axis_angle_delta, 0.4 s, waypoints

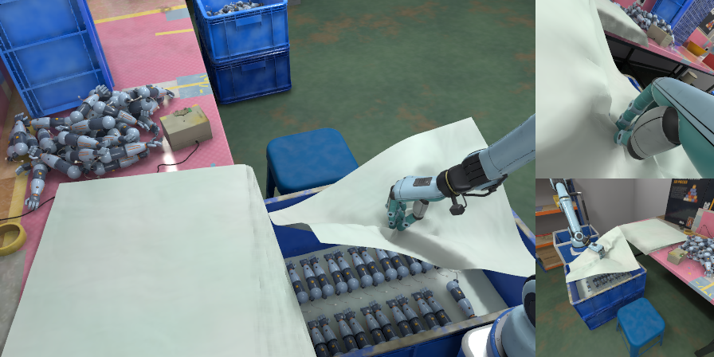R 632 141 693, 2 18 -98, 65 74 15, 0, tips 19 49 146, 25 64 150, 3 56 149, -14 56 142, -33 60 130. Camera -113 587 1654, 72 -12 -68, -24 -97 -8

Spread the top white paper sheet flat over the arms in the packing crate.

position: 0.3 0.1 -9.4; rotation: 0.71 0.67 0.23 0.1; thumb: 0.4 3.7 -2.0; index: -0.2 -2.5 -1.2; middle: 0.3 -1.1 -0.7; ring: 0.0 0.0 0.0; little: 0.0 0.1 0.0
